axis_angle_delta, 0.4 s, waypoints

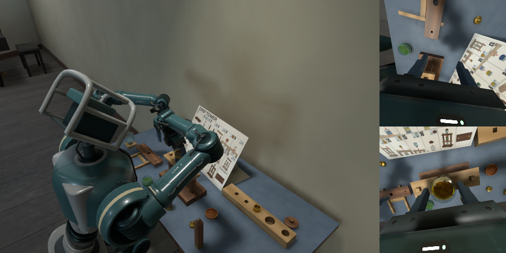R 424 81 218, 27 -1 -96, -1 -100 1, 69. L 466 268 188, 0 0 -100, 100 -1 0, 71. Base. Camera -98 -717 924, 51 69 -51, 80 -60 -3

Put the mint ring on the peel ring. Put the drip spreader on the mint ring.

right position: 0.0 -3.2 4.6; rotation: 0.34 0.94 0.06 1.1
left position: -2.3 -0.8 -0.8; rotation: 0.99 0.16 0.00 2.7; gripper: 7.5
base: 0.0 0.0 0.0
